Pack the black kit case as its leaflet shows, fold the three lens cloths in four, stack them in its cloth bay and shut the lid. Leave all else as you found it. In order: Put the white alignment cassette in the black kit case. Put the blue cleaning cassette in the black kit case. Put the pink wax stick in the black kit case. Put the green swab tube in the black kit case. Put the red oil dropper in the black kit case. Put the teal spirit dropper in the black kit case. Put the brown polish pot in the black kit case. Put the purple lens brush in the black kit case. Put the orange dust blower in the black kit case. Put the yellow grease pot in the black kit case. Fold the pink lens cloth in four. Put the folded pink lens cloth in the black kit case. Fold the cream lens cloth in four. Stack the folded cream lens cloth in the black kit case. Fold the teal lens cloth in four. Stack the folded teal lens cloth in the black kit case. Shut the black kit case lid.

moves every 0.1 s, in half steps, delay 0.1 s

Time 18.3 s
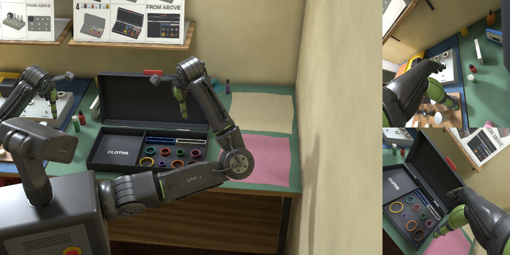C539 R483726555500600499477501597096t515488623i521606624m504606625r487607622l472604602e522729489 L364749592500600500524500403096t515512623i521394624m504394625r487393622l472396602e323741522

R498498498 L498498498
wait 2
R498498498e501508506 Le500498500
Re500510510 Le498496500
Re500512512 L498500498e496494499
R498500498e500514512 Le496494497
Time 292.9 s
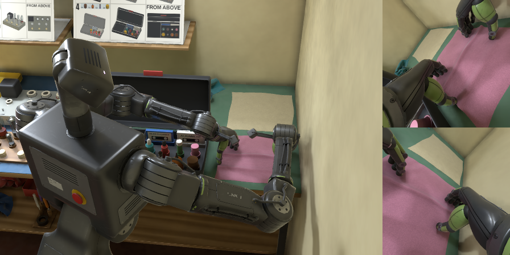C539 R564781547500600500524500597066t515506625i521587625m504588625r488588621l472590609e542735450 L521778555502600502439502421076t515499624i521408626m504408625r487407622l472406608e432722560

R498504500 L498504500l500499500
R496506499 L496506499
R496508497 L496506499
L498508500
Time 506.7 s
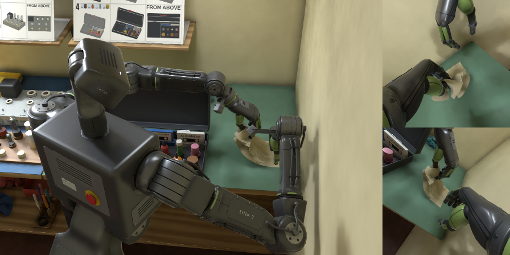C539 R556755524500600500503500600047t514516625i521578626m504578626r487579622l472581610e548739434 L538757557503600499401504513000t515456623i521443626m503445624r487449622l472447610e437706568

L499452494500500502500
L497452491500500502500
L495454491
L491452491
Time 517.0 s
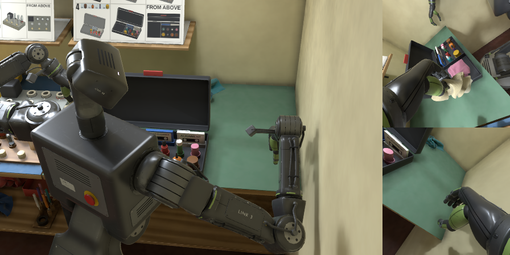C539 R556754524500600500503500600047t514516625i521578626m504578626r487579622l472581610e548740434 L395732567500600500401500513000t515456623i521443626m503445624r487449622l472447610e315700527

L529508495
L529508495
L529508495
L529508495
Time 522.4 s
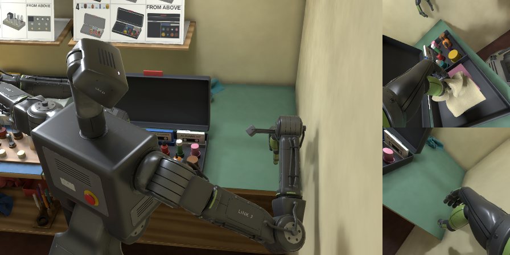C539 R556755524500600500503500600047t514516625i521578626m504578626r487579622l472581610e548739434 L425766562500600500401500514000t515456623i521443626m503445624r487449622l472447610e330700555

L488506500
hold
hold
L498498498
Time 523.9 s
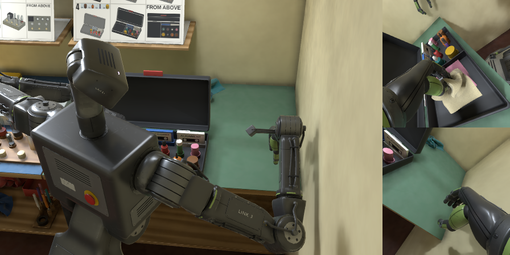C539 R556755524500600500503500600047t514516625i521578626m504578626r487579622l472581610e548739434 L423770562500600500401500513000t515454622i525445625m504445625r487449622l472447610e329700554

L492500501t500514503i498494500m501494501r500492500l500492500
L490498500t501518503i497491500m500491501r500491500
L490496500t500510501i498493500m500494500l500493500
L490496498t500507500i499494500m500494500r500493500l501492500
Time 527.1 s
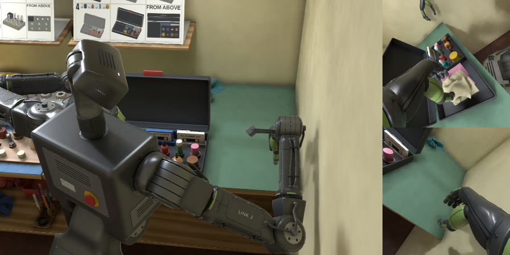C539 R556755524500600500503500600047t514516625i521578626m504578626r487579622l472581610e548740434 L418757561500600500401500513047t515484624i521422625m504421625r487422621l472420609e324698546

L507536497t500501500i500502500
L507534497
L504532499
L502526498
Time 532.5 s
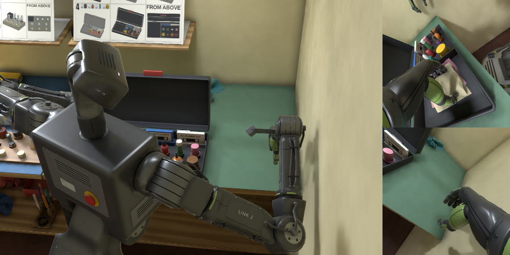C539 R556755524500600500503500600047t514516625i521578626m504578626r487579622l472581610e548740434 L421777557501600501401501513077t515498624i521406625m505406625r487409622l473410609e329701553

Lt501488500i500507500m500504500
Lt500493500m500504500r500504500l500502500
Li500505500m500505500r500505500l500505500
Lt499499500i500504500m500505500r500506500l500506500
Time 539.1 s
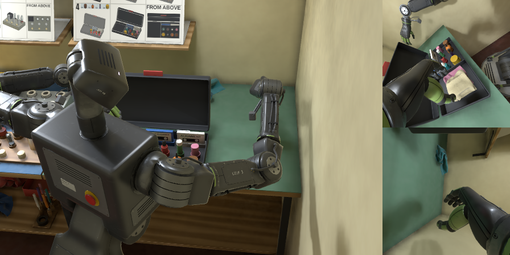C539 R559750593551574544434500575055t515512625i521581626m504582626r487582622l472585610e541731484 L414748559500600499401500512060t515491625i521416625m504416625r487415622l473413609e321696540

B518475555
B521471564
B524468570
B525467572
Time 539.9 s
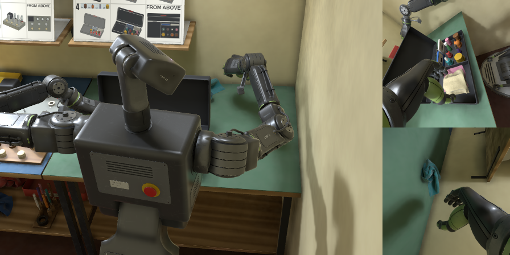C539 R534751635531575559412500547055t515512625i521581626m504582626r487582622l472585610e556731527 L412748551500600499403500476060t515491625i521416625m504416625r487415622l473413609e331696500

B512484535
B506491521
hold
hold
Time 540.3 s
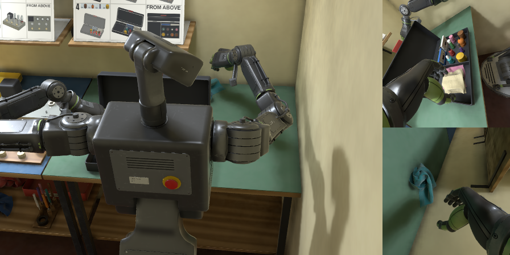C539 R524751646524575562407500537055t515512625i521581626m504582626r487582622l472585610e557731541 L411748549500600499406500465060t515491625i521416625m504416625r487415622l473413609e336696489

hold
hold
hold
hold
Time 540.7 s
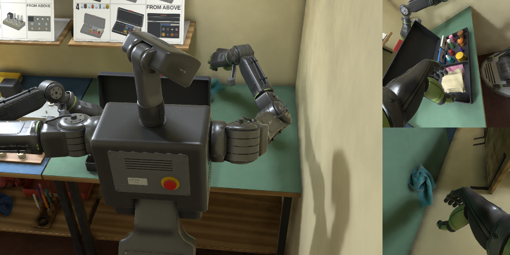C539 R522750646525574562407500537055t515512625i521581626m504582626r487582622l472585610e557731541 L410748549500600500406500465060t515491625i521416625m504416625r487415622l473413609e336696488

hold
hold
hold
hold
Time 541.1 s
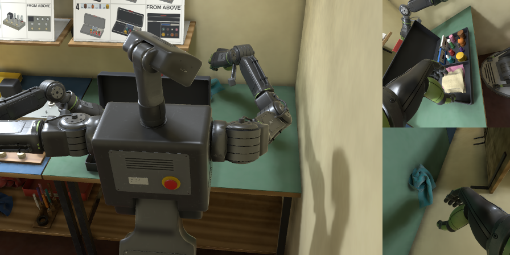C539 R523750646524574562407500537055t515512625i521581626m504582626r487582622l472585610e557731541 L411748549500600499406500465060t515491625i521416625m504416625r487415622l473413609e336696489

R498502500
R495506505
R488512510
R482518513502498500500t500502500i499499500m500499500r500499500l500499500
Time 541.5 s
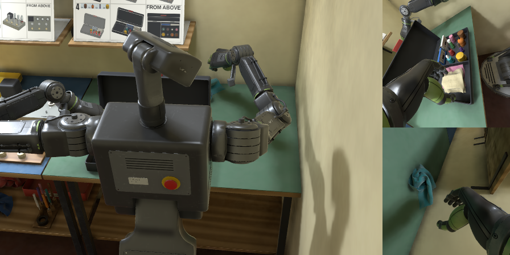C539 R522751647524575562407500537055t515512625i521581626m504582626r487582622l472585610e556731541 L411748549500600500406500465060t515491625i521416625m504416625r487415622l473413609e336696489

R473524516t500501500
R473528520502498498500t500502500i500499500
R472528522t500501500
R475528520502498500500m500499500l500499500
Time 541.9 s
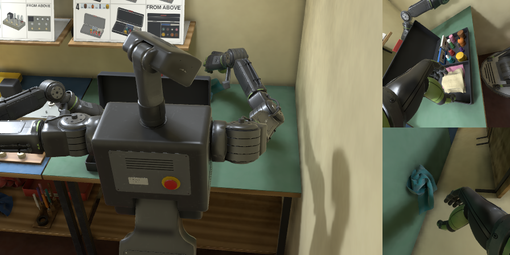C539 R517757651524574563406500535053t515513625i521581626m504581626r487581622l472584610e551731544 L411748549500600500406500465060t515491625i521416625m504416625r487415622l473413609e336696489

R479528517502498500500
R484526514
R486526512
R488524510
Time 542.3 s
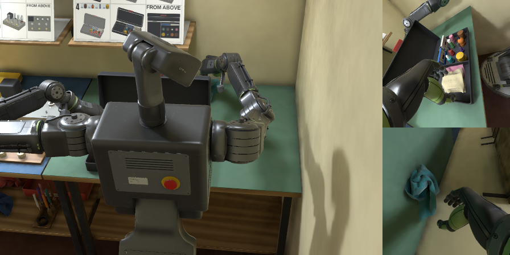C539 R512763655523573564406500534052t515513625i521581626m504580626r487581622l472583610e544731546 L411748549500600499406500465060t515491625i521416625m504416625r487415622l473413609e336696489

R493522507
R493518505
R497514504
R498506502
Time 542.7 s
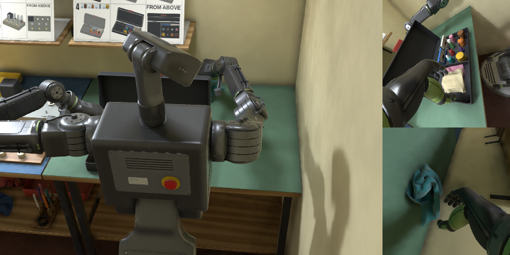C539 R510769657524573564406500534052t515513625i521581626m504580626r487581622l472582610e539730548 L411748549500600500406500465060t515491625i521416625m504416625r487415622l473413609e336696489

R500502500
hold
hold
hold
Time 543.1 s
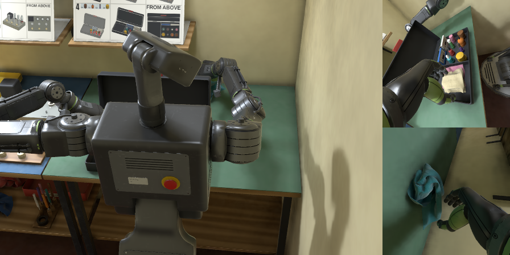C539 R509770658523573564406500534052t515513625i521581626m504580626r487581622l472582610e537730548 L411748549500600500406500465060t515491625i521416625m504416625r487415622l473413609e336696489

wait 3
R502502498
R502506498
R500508498
R500510498
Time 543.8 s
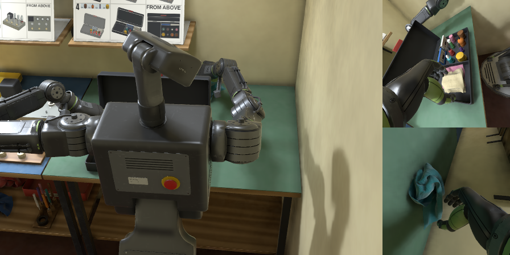C539 R509771658523573564406500534052t515513625i521581626m504580626r487581622l472582610e537730548 L411748549500600500406500465060t515491625i521416625m504416625r487415622l473413609e336696489

R500510498500498500500
R500508498
R502508500
R502510500
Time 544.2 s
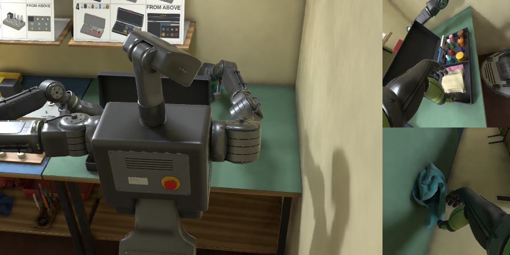C539 R509774658523573564406500533052t515513625i521581626m504580626r487581622l472582610e536730548 L411748549500600500406500465060t515491625i521416625m504416625r487415622l473413609e336696489

R500508498
R500508498
R502510498
R502510498
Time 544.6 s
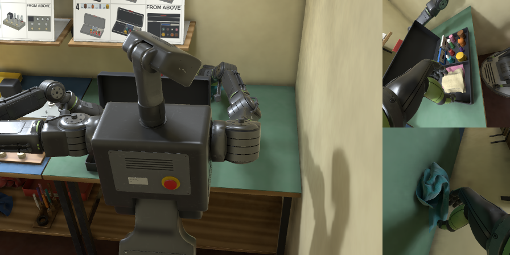C539 R509776659523573564406500533052t515513625i521581626m504580626r487581622l472582610e534730549 L411748549500600500406500465060t515491625i521416625m504416625r487415622l473413609e336696489

R500508500
R502506500
R502502498
hold
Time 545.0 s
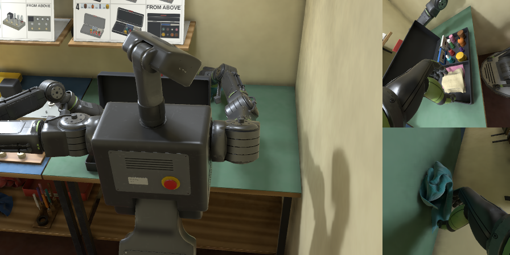C539 R509778659523573564406500533052t515513625i521581626m504580626r487581622l472582610e532729549 L411748549500600500406500465060t515491625i521416625m504416625r487415622l473413609e336696489

R501500496
hold
hold
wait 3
R500496498
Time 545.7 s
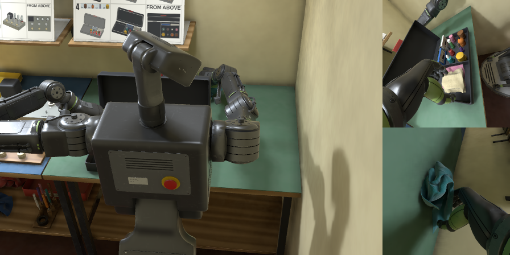C539 R509779659523573564406500533052t515513625i521581626m504580626r487581622l472582610e532729549 L411748549500600500406500465060t515491625i521416625m504416625r487415622l473413609e336696489

hold
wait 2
Rm500499500r500497500l500497500
Rt500507499i500497499m500498499
Rt500501500i500499500m500499500r500497500
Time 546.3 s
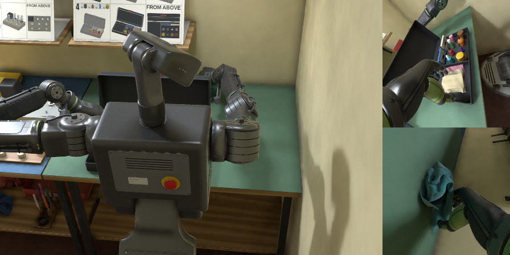C539 R509779659523573564406500533052t515513625i521580626m504580626r487580622l472581610e532729549 L411748549500600499406500465060t515491625i521416625m504416625r487415622l473413609e336696489

Rt500508499i500495499m500497499
Rt500502500i500496500m500496500r500497500l500498500
Rt500506500m500498500
Rt500499500i500501500m500501500
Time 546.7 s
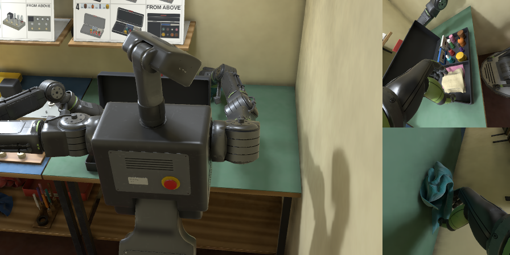C539 R509779659523573564406500533041t515520624i521575625m504576625r487577622l472579610e532729549 L411748549500600500406500465060t515491625i521416625m504416625r487415622l473413609e336696489

Rt500507499i500497500m500499500
Rt500501500m500496500r500497500l501497500
Rt500505500i500497500m500498500
Rt500498500m500497500
Rt500505499i500497500m500499500
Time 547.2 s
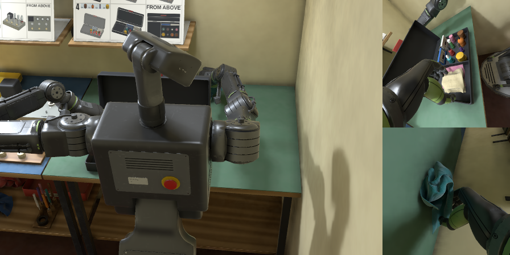C539 R509779659523573564406500533035t515523624i521573625m504574625r487574622l473576610e532729549 L411748549500600500406500465060t515491625i521416625m504416625r487415622l473413609e336696489

Rt500500501m500496500r500497500l500497500
Rt500505500i500498500m500499500
Rt500497500i500501500
Rt500506499i500497500m500498500
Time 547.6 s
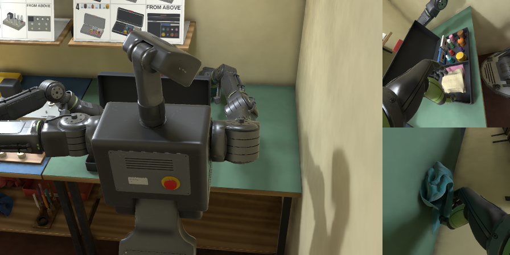C539 R509779659523573564406500533030t515525624i521570625m504571625r487571622l473573610e532729549 L411748549500600500406500465060t515491625i521416625m504416625r487415622l473413609e336696489

Rt500498500i500499500m500498500r500497500l500497500
Rt500504500m500499500r500496500l500496500
Rt500499500i500499500m500497500r500498500l500498500
Rt500505499i500497500m500499500r500497500l500497500
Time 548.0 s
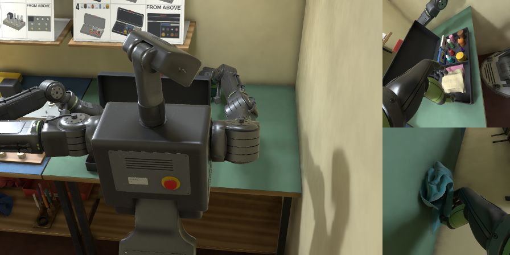C539 R509779659523573564406500533027t515527624i521569625m504570625r487568622l473570610e532729549 L411748549500600500406500465060t515491625i521416625m504416625r487415622l473413609e336696489

Rt500498500i500501500m500500501r500499500l500499500
Rt500506499i500498500m500499500r500497500l500497500
Rt500500501i500497500m500496500r500499500l500499500
Rt500503500i500497500m500498499r500498500l500497500
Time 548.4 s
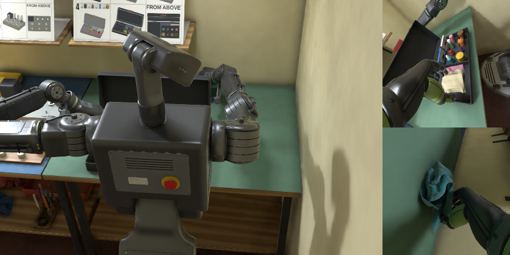C539 R509779659523573564406500533025t515529623i521568625m504569626r487566622l473568610e532729549 L411748549500600500406500465060t515491625i521416625m504416625r487415622l473413609e336696489

Rt500498501m500497500r500501500l500500499
Rt500505499i500498500m500498500r500496500l500496500
Rt501510498i500495499m500497500
Rt501511497i500495499m500497499l500497500
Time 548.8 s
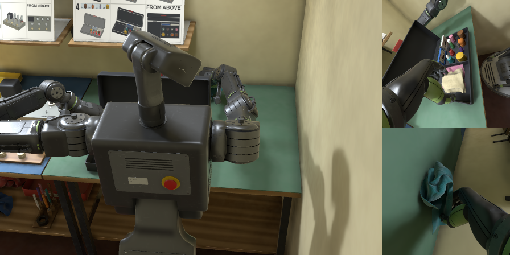C539 R509779659523573564406500533017t515532623i521564625m504565625r487563622l472565609e532729549 L411748549500600500406500465060t515491625i521416625m504416625r487415622l473413609e336696489

Rt501510497i500494499m500496499r500497500l500498500
Rt501510497i499494499m500496499l500498500
Rt500509497i499494498m500496499r500498500l500498500
Rt500508497i500494498m500496499r500498500l500497500
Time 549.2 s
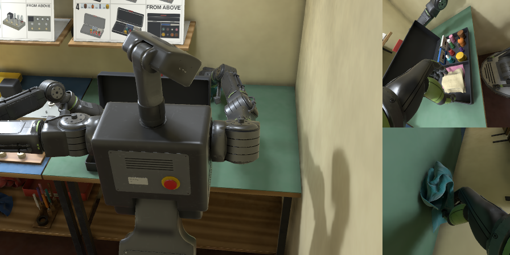C539 R509779659523573564406500533000t517544620i521558624m504560624r487559622l472562610e532729549 L411748549500600500406500465060t515491625i521416625m504416625r487415622l473413609e336696489

Rt501509497i500493498m500496499r500497500l500497500
hold
Ri499492498
Rt501509496i499491497m500498500r500498500l500498500
Rt501510496m500497500
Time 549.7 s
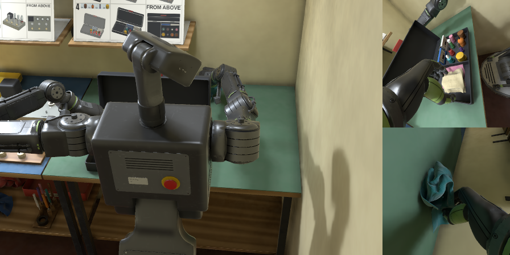C539 R509779659523573564406500533000t516545621i521558625m504557623r487556622l472558609e532729549 L411748549500600500406500465060t515491625i521416625m504416625r487415622l473413609e336696489

Ri500491497r500498500
Ri500490497l500499500
Rt501511496m500497499r500499500l500499500
Rr500499500
Rt501512495i499489496r500499500l501498500
Rt501512495m501496499r500498500
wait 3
R503494496
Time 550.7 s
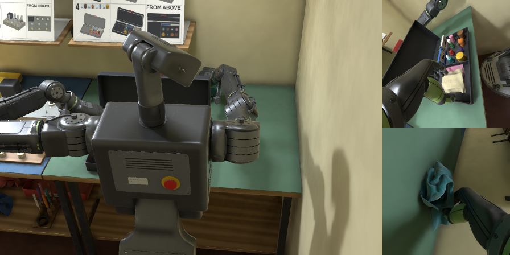C539 R509779659523573564406500533000t516546622i521558625m505555625r487552622l473554609e532729549 L411748549500600500406500465060t515491625i521416625m504416625r487415622l473413609e336696489

R505488495
R507480493
R509474491
R510470489
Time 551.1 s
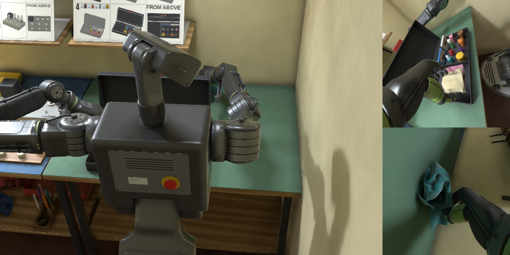C539 R510776658523573564406500533000t516546622i521558625m505555625r487552622l473554609e534730549 L411748549500600499406500465060t515491625i521416625m504416625r487415622l473413609e336696489

R510466489
R514462490
R516460488500502500500
R518458489
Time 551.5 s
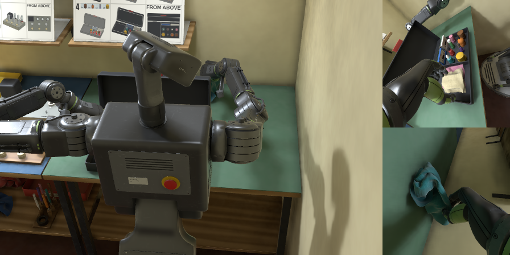C539 R512769657523573564406500534000t516546622i521558625m505555625r487552622l473554609e540731547 L411748549500600499406500465060t515491625i521416625m504416625r487415622l473413609e336696489

R522454487500502500500
R526450488
R527450486500502500500
R527448486
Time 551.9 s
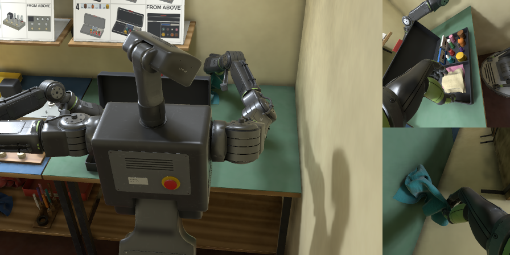C539 R516760654524573564406500535000t516546622i521558625m505555625r487552622l473554609e546731546 L411748549500600499406500465060t515491625i521416625m504416625r487415622l473413609e336696489

R527448486500502500500
R524448488500504500500
R522448489
R518444491502504502500
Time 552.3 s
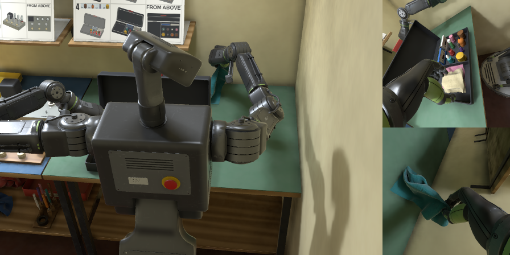C539 R521749652526573563407501537000t516546622i521558625m505555625r487552622l473554609e552728545 L411748549500600499406500465060t515491625i521416625m504416625r487415622l473413609e336696489

R514444490500504502500
R509444491500504500500
R507442493500504500500
R509444491500504500500i500488496e511470506
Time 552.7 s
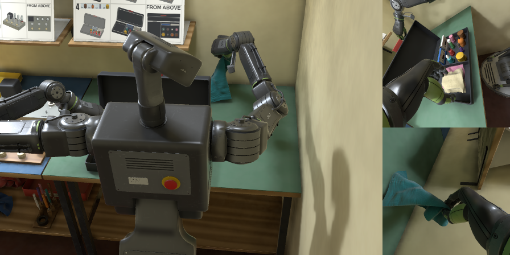C539 R524737651527573563408500540000t516546622i520558625m505555625r487552622l473554609e554724545 L411748549500600499406500465060t515491625i521416625m504416625r487415622l473413609e336696489

R509444491500504500500
R509448493500504500500
R507454493500504500500t501513494l500499500
R505466495
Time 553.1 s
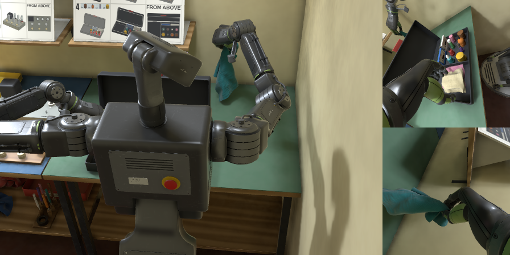C539 R526726650529573562409500543000t516545622i521557625m505555625r487552622l473554609e556718546 L411748549500600499406500465060t515491625i521416625m504416625r487415622l473413609e336696489

R503480496500502500500
hold
R503496496
R503498496
